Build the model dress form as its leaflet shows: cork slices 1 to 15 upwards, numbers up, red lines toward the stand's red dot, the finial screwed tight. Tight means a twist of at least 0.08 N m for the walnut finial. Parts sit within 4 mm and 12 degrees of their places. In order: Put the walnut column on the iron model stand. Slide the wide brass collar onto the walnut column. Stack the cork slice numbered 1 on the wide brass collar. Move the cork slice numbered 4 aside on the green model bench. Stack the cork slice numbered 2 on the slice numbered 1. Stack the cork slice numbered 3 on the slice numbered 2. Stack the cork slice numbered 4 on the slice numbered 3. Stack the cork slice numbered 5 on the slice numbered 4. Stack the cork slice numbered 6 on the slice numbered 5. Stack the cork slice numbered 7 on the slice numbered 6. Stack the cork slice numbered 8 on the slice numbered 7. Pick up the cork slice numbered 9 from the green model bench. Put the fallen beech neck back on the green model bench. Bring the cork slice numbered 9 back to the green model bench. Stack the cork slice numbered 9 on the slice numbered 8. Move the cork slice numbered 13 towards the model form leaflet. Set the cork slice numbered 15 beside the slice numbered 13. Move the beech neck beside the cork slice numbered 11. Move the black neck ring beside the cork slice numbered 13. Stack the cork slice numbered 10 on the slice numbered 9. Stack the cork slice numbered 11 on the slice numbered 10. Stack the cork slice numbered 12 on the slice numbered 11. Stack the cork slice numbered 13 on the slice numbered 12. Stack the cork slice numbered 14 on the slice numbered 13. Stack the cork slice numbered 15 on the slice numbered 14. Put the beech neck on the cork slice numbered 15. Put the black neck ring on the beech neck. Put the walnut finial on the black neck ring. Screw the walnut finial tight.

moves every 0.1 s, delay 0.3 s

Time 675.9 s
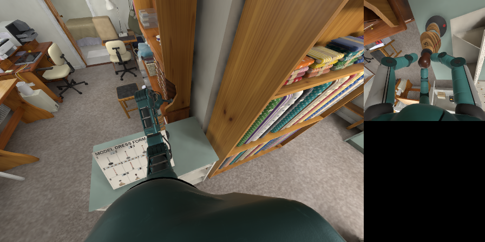C552 R458646384485597520461513409033t500475652i521512652m478512652e476625302 E476552

R500500500500495501500t500504500i497498500m504498500
R499500499500503500500t500501499m502499499
R499500499500509500500t500503499i495497498m506497497
R499501499500523500500t500505498i492495496m508495496
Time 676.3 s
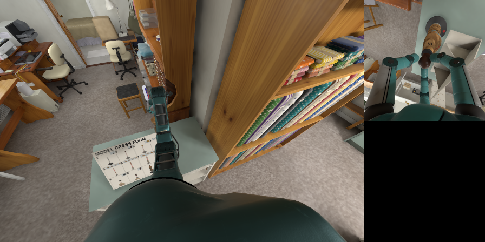C552 R458646384477597511508513401028t500478652i519511652m480511653e483625304 E476552

R499501498500537500500t500503498i495497497m506497497
R499500498500545500500t500503498i495497497m506496497
R498500499500549500500t500505498i494497498m507496497
R498500500500550500500t500506498i494496497m508495496
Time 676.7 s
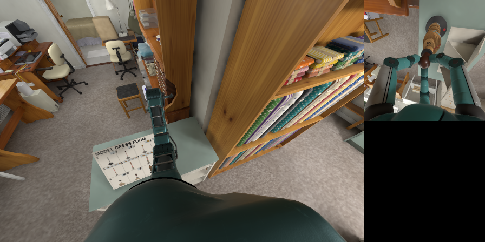C552 R458646384480597516484513402024t500480652i517510651m482510652e482626303 E476552

R498500500500550500500t500507497i492495496m510494495
R498500501499550500500
R498500501499547499500
R498499501500538499500
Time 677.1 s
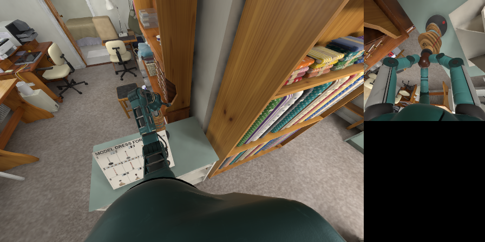C552 R458646384494596526424513437023t500480651i517510651m482510651e472623303 E476552

R499499501500530500500m509494496
R499499502500526501500
R500499501500521500500t500504498i495497498m506496497
R500499501500509500500t500501500i499499500m501499500
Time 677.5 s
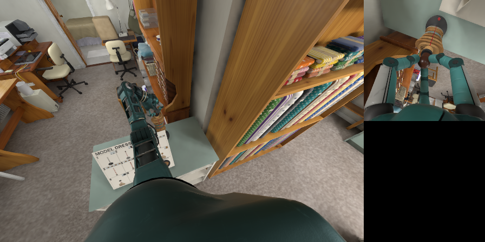C552 R458646384511596524401513493023t500480651i517510651m483510651e463608310 E476552

R500499500500499500500t500499500i501500500m499500500
R501500500t500499500m499501500
R501500500500498500500t500499499i501500499
Rt500499500
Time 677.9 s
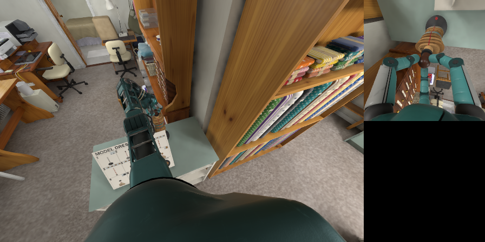C552 R458646384516597520402513515025t500479651i518510651m482510652e460595316 E476552

hold
R500501500500496500500
R500501500500485500500t500501500
R501500499500475500500
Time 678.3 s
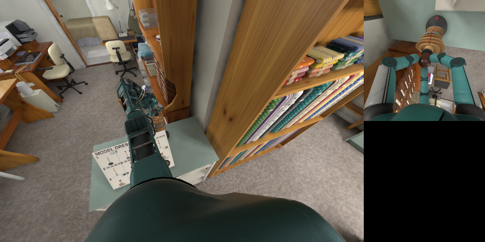C552 R458646384516597521402513513028t500477651i519511651m481511652e460597315 E476552

R502500498500467500500
R502500499500458500500i499499500
R502500500500452500500
R503500500500450500500
